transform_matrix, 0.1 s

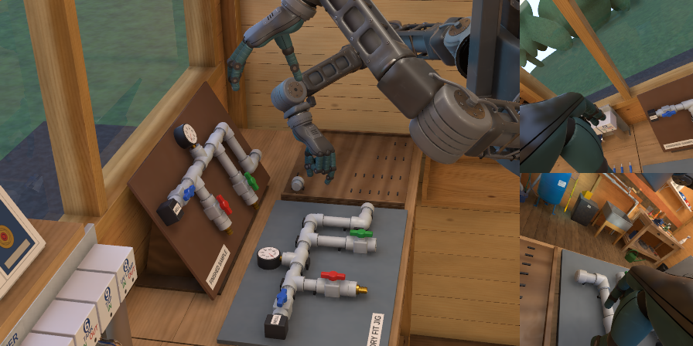R 408 -265 112, 7 6 -100, -59 80 0, 28, tips 15 17 124, 15 76 125, 6 43 74, -10 40 66. L 565 143 553, 0 0 -100, -100 0 0, 96, tips 15 12 123, 21 -106 124, 4 -106 125, -13 -107 122. Base. Camera 686 1536 1107, -6 -88 -47, -99 10 -5
right matrix: -0.801 -0.594 0.071 0.408 -0.591 0.804 0.058 -0.265 -0.092 0.005 -0.996 0.112; gripper: 0.028; thumb: 0.015 0.017 0.124; index: 0.015 0.076 0.125; middle: 0.006 0.043 0.074; ring: -0.010 0.040 0.066
left matrix: 0.001 -1.000 -0.001 0.565 -1.000 -0.001 -0.001 0.143 0.001 0.001 -1.000 0.553; gripper: 0.096; thumb: 0.015 0.012 0.123; index: 0.021 -0.106 0.124; middle: 0.004 -0.106 0.125; ring: -0.013 -0.107 0.122
base: 0.000 0.000 0.000

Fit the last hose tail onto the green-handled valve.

right matrix: -0.626 -0.776 0.072 0.425 -0.772 0.630 0.082 -0.316 -0.109 -0.004 -0.994 0.111; thumb: 0.016 0.017 0.124
left matrix: 0.001 -1.000 -0.001 0.565 -1.000 -0.001 -0.001 0.143 0.001 0.001 -1.000 0.554
